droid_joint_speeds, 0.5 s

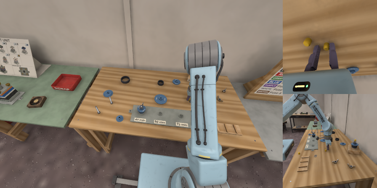R joints -12 45 -28 106 21 45 -48, 560 -70 17, -1 1 -100, 0 100 1, 26. Torso joints 508. Base. Camera 17 194 653, 65 8 -76, 12 -99 0

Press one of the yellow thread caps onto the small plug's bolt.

[-0.01, 0.01, -0.01, 0.00, -0.01, -0.01, 0.01, 0.99, 0.000, 0.000, 0.000, 0.000]
